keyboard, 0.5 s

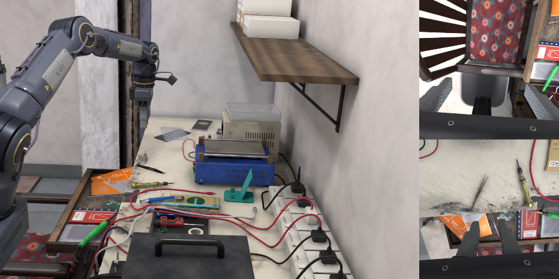R -184 474 1464, 0 100 1, 3 1 -100, 28. L -611 357 1291, 0 100 0, 100 0 2, 110. Camera 651, 2 33 94, 100 -5 0

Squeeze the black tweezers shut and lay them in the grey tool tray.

R> f61 w32 e20
